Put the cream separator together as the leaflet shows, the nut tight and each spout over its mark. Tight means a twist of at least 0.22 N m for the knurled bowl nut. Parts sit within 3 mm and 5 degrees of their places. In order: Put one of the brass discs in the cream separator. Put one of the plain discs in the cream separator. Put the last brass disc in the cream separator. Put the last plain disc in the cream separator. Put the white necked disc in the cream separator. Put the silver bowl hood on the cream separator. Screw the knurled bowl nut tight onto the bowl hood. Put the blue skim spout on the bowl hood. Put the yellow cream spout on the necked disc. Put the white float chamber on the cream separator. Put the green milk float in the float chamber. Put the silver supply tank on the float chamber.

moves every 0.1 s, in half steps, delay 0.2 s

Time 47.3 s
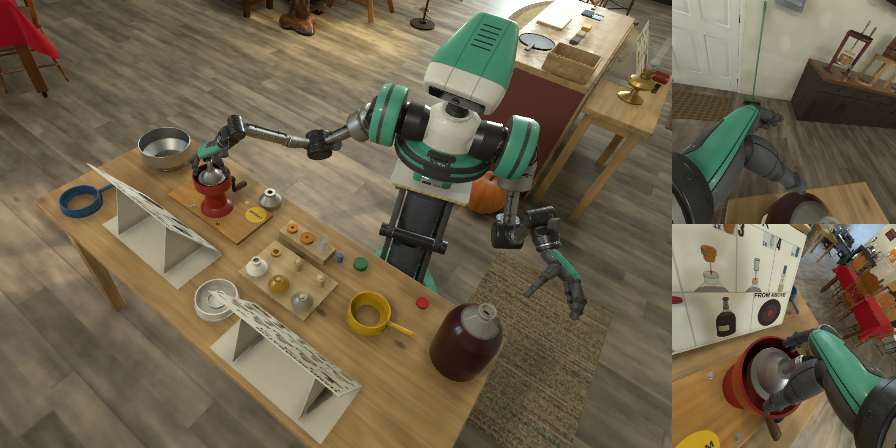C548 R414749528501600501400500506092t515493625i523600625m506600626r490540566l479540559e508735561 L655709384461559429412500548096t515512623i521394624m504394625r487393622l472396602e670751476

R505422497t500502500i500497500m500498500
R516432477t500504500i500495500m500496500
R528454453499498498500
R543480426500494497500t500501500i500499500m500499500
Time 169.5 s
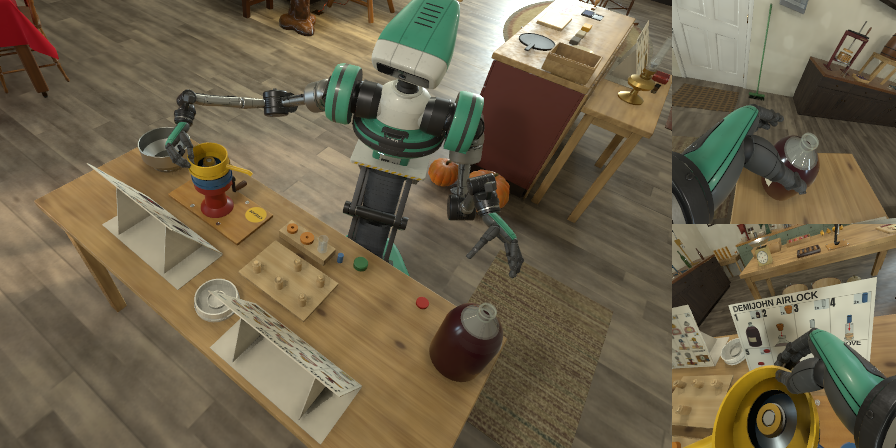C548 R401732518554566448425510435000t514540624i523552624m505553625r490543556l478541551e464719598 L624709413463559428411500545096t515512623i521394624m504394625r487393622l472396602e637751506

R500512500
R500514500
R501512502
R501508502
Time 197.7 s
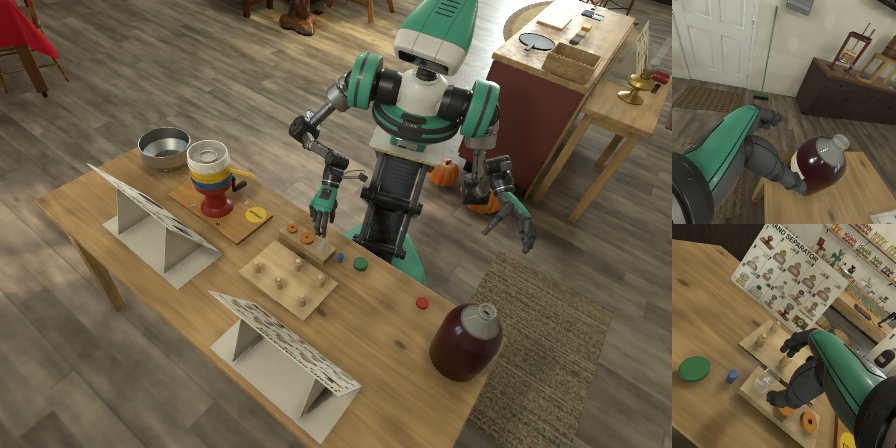C548 R520760479505598483462486408066t515506625i523587625m506587626r490540566l478539559e494741585 L640709435462559429412500547096t515512623i521394624m504394625r487393622l472396602e655751527

R591548456515470507500
R578540462513474505500
R561530472511480505500
R536518482505488504500
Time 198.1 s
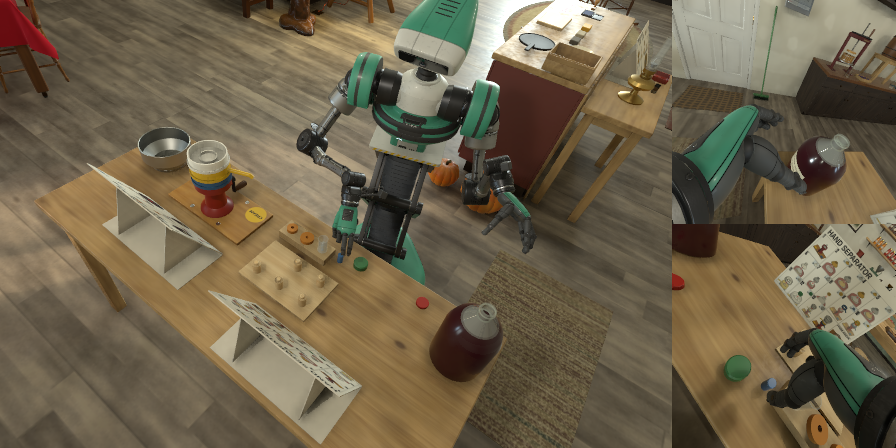C548 R539770471502600495484495401066t515506625i523587625m506587626r490540566l478539559e502744571 L640709435462559429412500547096t515512623i521394624m504394625r487393622l472396602e655751527

R514506492
R502500499
hold
hold
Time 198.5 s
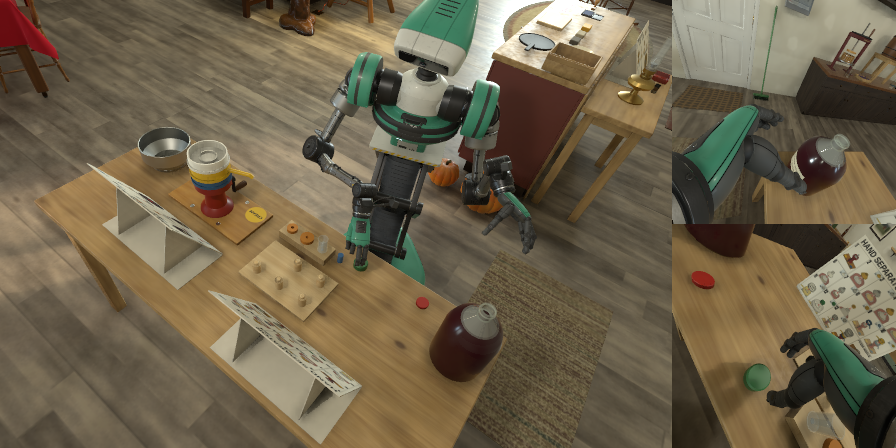C548 R548774467499600500494500400066t515506625i523587625m506587626r490540566l478539559e507744564 L640709435462559429412500547096t515512623i521394624m504394625r487393622l472396602e655751527

hold
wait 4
R499500498
hold
R500500500
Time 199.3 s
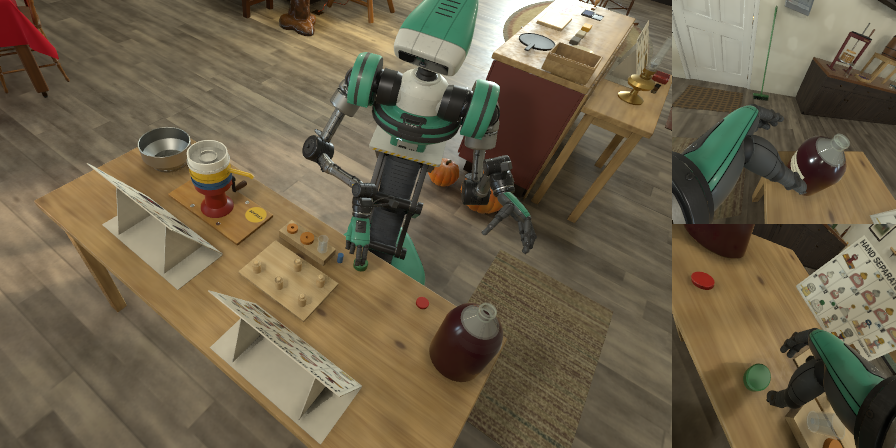C548 R548774467499600500494500400066t515506625i523587625m506587626r490540566l478539559e507744564 L640709435462559429412500547096t515512623i521394624m504394625r487393622l472396602e655751527

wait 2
R505514504
R513536505
R517550507502500499500
R516550506e507506507
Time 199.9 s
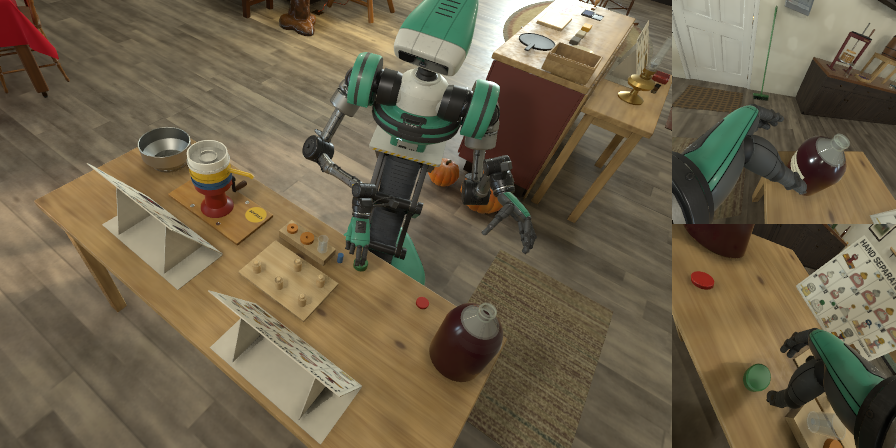C548 R548776467499600500494500400066t515506625i523587625m506587626r490540566l478539559e508745565 L640709435462559429412500547096t515512623i521394624m504394625r487393622l472396602e655751527

R511548505
R504544502
R501530502
R500512500
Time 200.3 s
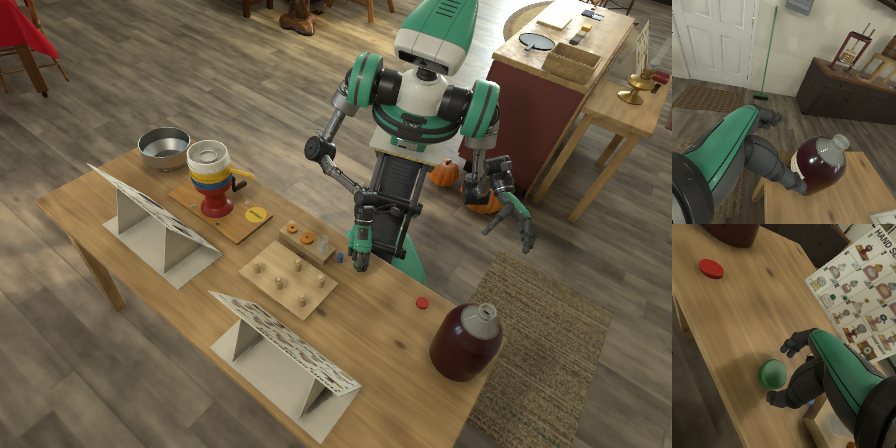C548 R551786468500600501494501400066t515506625i523587625m506587626r490540566l478539559e509746566 L640709435462559429412500547096t515512623i521394624m504394625r487393622l472396602e655751527

R500502500
Rt500501500i500499500m500499500
Rt500506500i500493500m500493500
Rt500512500i500488500m500488500
Rt500511500i500488500m500489500
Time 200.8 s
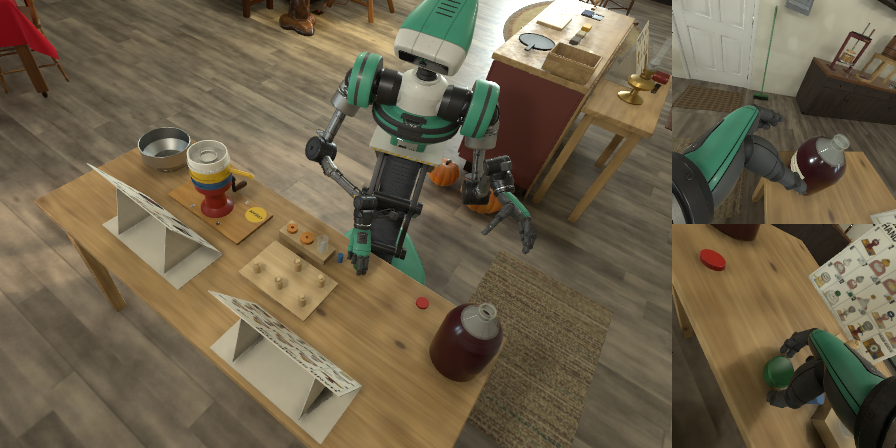C548 R551790468500600501494501400065t515507625i523587625m506586626r490540566l478539559e510747567 L640709435462559429412500547096t515512623i521394624m504394625r487393622l472396602e655751527

Rt500504500i500495500m500494500
Rt500500499i501500500m500499499
Rt501505499i500499500m500497499r500500499
Rt501511499i500497500m500496499r500500497l501500497
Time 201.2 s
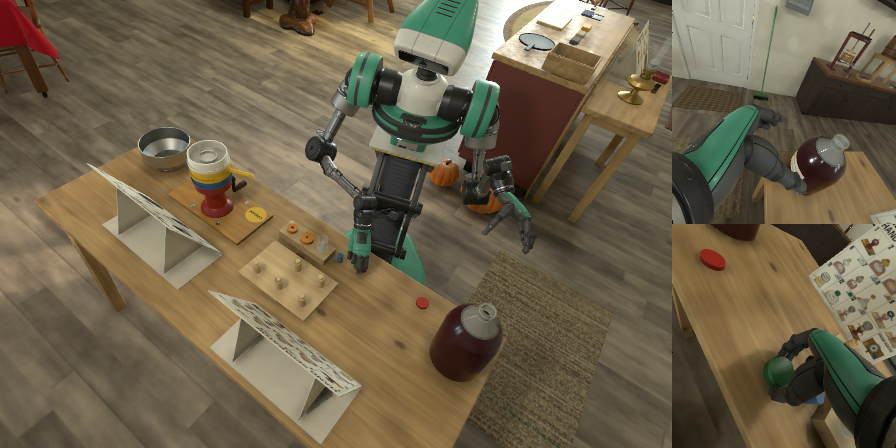C548 R551790468500600501494500400048t515514625i523577625m506577626r490540566l478539559e510747567 L640709435462559429412500547096t515512623i521394624m504394625r487393622l472396602e655751527

Rt501512499i499495499m500495499
Rt500512499i499493499m500493498r500500497
Rm500492498r500500497l501501498
Rl501501498
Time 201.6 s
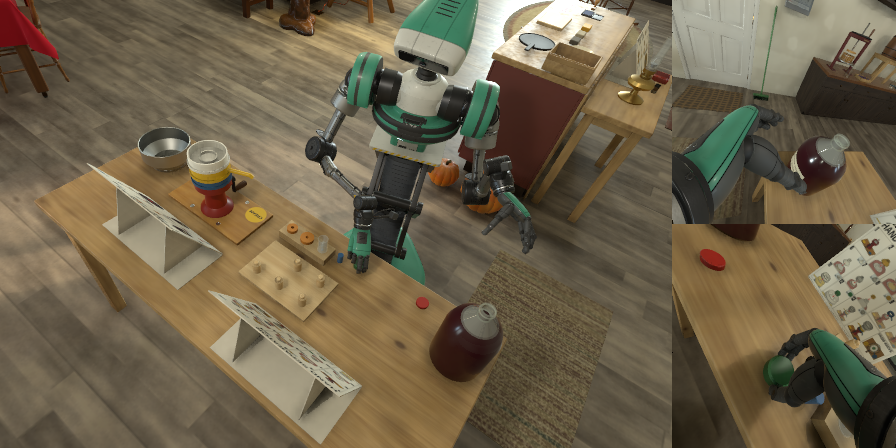C548 R551790468500600501494501400046t515515624i524577626m506577626r490540563l479539557e510747567 L640709435462559429412500547096t515512623i521394624m504394625r487393622l472396602e655751527

Rt500512498r500500497l500500498
R500498500r500500497l500500498
R500484500
R500462500r499501498l500501498
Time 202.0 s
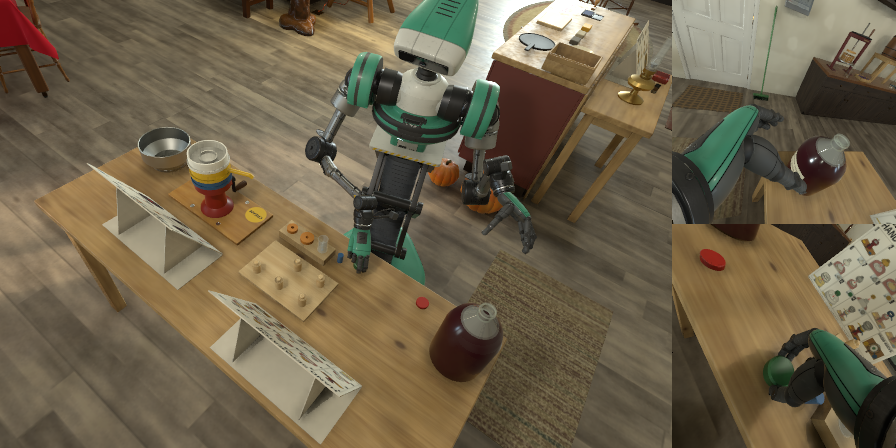C548 R551790468500600501494501400046t515515624i523576625m506576625r491540560l479540554e510747567 L640709435462559429412500547096t515512623i521394624m504394625r487393622l472396602e655751527

R492442499500502500500
R478430496500504500500
R457424494500508500500i500494499r500501499l500501499
R437418490500510500500
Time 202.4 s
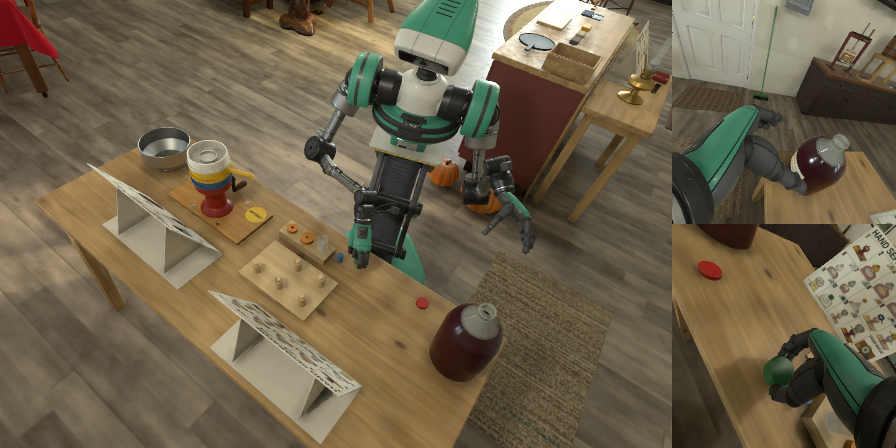C548 R550781468500600500493500400046t515515624i523576625m506576625r490541558l479541552e509746566 L640709435462559429412500547096t515512623i521394624m504394625r487393622l472396602e655751527

R426414488500512500500
R423414488500514500500r500501499
R422414489501516502500
R423414488501514502500
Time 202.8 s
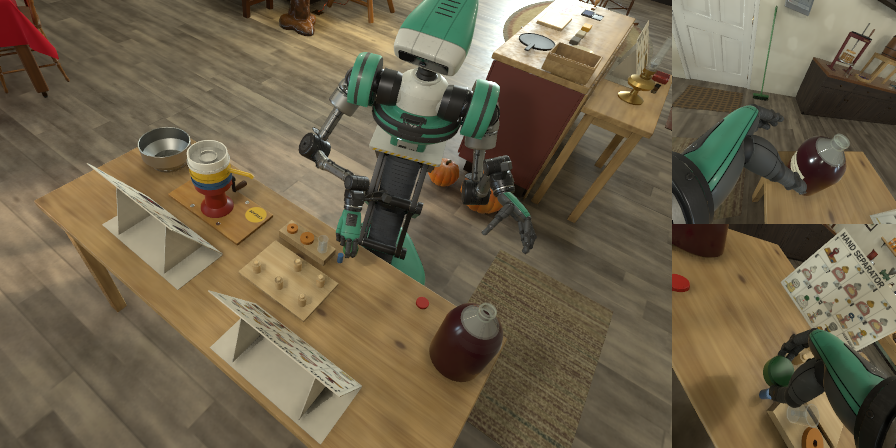C548 R537765466500600500485500401046t515515624i524575625m506576625r490541557l478542551e504742564 L640709435462559429412500547096t515512623i521394624m504394625r487393622l472396602e655751527

R423414488500514500500
R423414488500514500500e470460477
R423414491500514500500
R422414489500514500500
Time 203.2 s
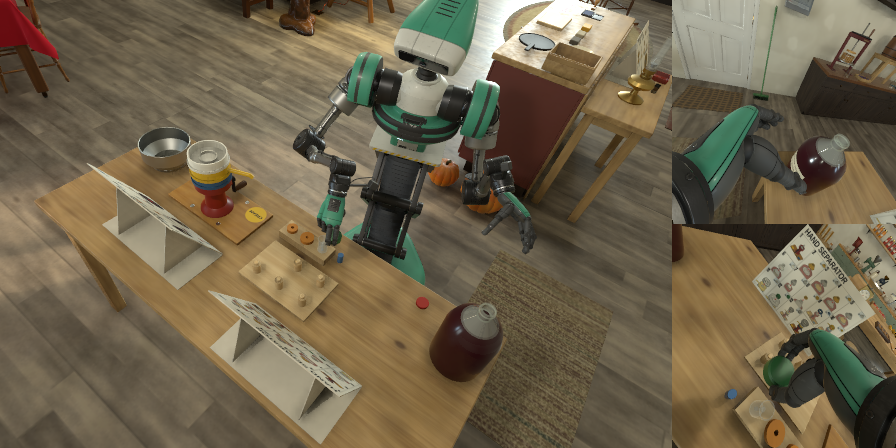C548 R521747464500600500475500403046t515515624i524575625m506576625r490542556l478542551e499736560 L640709435462559429412500547096t515512623i521394624m504394625r487393622l472396602e655751527

R423416488500514500500
R423414488501514502500
R424414490501514502500
R423414491500514500500
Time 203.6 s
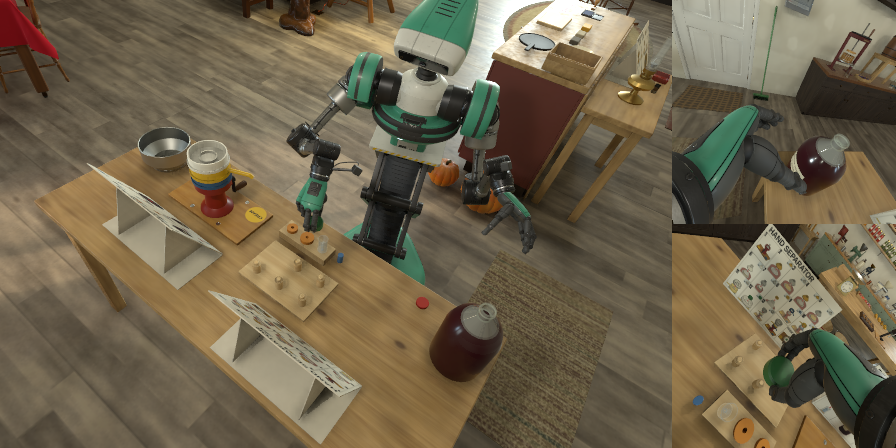C548 R505730462500600500466500406046t515515624i524575625m506576625r490542556l478542551e493727555 L640709435462559429412500547096t515512623i521394624m504394625r487393622l472396602e655751527

R424416490500514500500
R426418488500514500500
R437430490498512501500
R452446494498508501500
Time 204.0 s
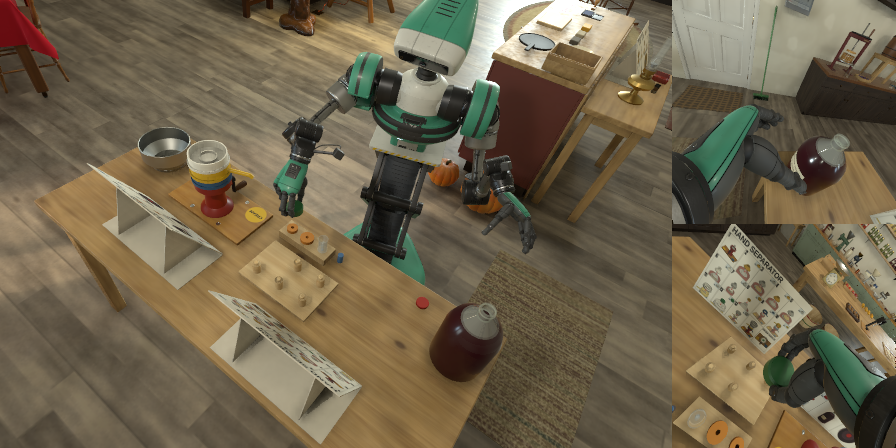C548 R490713459500600501457501410046t515515624i524575625m506576625r490542556l478542551e490717549 L640709435462559429412500547096t515512623i521394624m504394625r487393622l472396602e655751527

R472466498t502512499r500501499
R489484498500502500500
hold
hold
